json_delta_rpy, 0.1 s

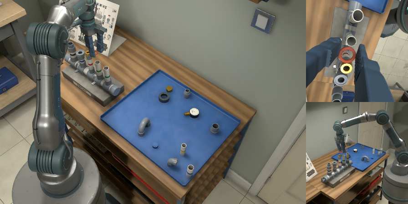R 493 285 259, -13 -16 -98, -99 3 12, 31. Base. Camera -138 -607 1209, 48 40 -78, 65 -76 1

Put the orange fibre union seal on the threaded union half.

{"arm": {"position": {"x": -1.6, "y": 23.9, "z": 3.3}, "rotation": {"roll": -0.1, "pitch": 0.3, "yaw": 0.7}, "grip": 0.32}}
